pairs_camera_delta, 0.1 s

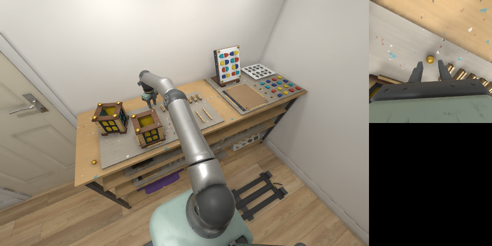R -230 -127 986, 0 65 76, 56 -63 54, 37. Base. Camera 727, 0 -65 -76

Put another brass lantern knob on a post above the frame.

position x=+0 y=+7 z=+8 | base forward=+0 left=+0 turn_left=+0.0
